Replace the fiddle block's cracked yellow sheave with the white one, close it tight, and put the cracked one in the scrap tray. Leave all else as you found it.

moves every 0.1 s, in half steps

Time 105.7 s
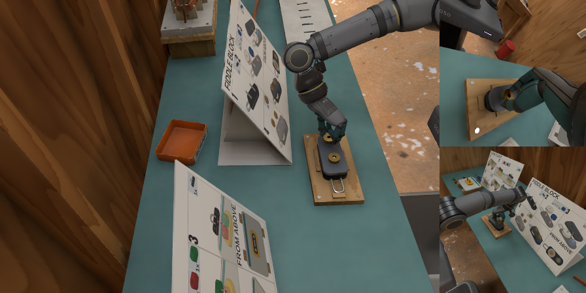C549 R547662391500600498565499424012t514521605i512555606m505537553e604602419

R500490500
R500490500i502487496
hold
hold
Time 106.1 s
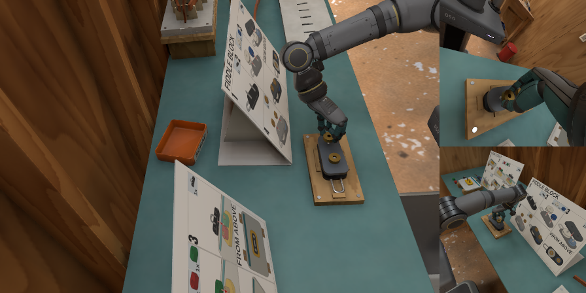C549 R547661391500600499567499425012t512521605i512555606m505537553e604602418

R500498502
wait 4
R502498500
hold
hold
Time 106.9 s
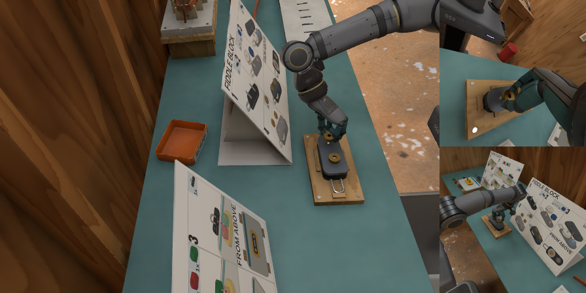C549 R547660391500600499566500425012t512521605i512555606m505537553e604602418

hold
R500494506500542500500
R502490514500586500500
R501486520500624500500t502513497
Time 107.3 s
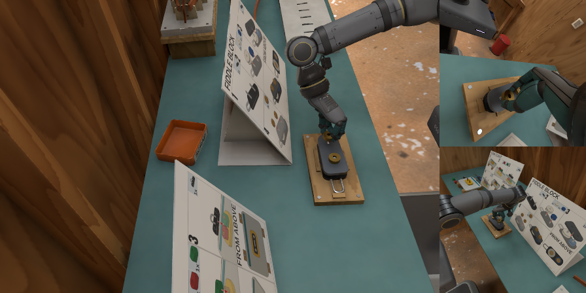C549 R547660391500600500554500416012t511521605i512555606m505537553e607599420

R504484526500638500500
R506488542500644500500
R509494560500646500500
R513498575498646500500
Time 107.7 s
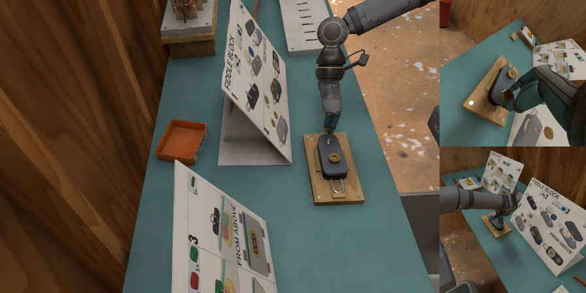C549 R548658398500600500472500404012t512521605i512555606m505537553e623585421

R515504583498638500500
R517522593498602500500
R518546596
R513574575500524500500
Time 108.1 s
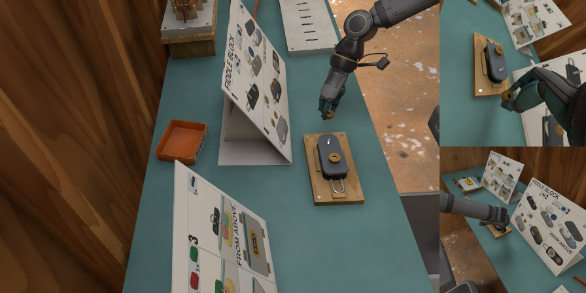C549 R551662412499600499427499431012t512521605i512554606m505537553e635578416

R507588546
R504582517
R501562504t502510497i502491497
R500538500t500503499i500497499
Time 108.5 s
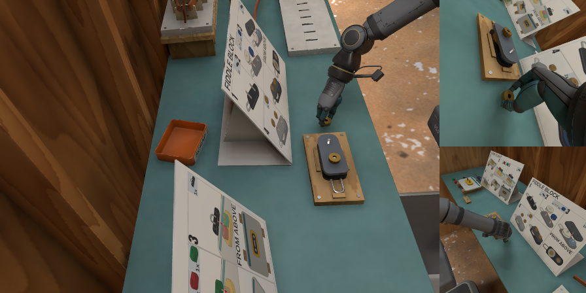C549 R552674415500600499426499433013t513521605i513555606m505537553e631581422

Rt500499500i500501500
Rt500499500i500501500
Rt500498500i500502500
Rt500498500i500502500
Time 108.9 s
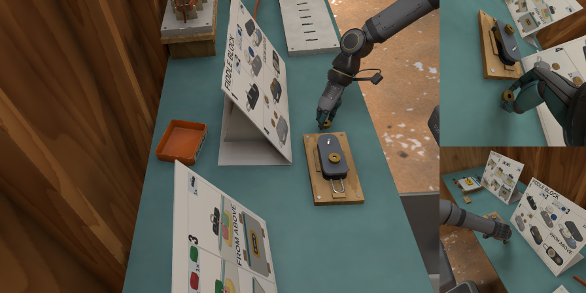C549 R552676415500600500426499432016t512519605i513557606m505537553e630582423

Rt500495500i500506500m500500501
Rt500493500i500508500m500499505
Rt500496500m500499506
Ri500503500m500499506
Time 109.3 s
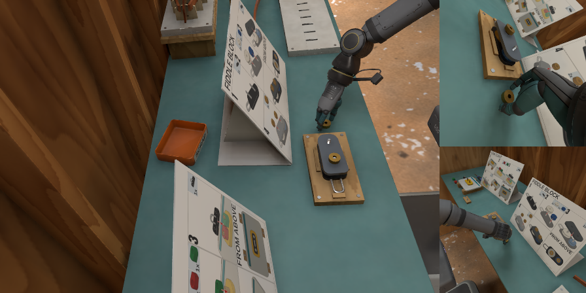C549 R552676415500600500426500432024t512513605i512564606m505536557e630582423

Rm500500505
hold
hold
hold
R500470500m500500501
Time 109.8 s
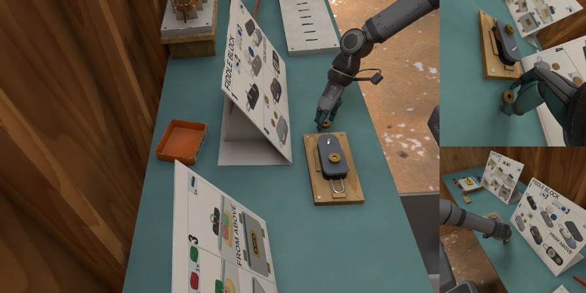C549 R552676415500600500426500432025t512513605i512565606m505536562e630582423

R500442498500506500500
R498420492500542500500
R497420482500580498500
R498434476500598498500
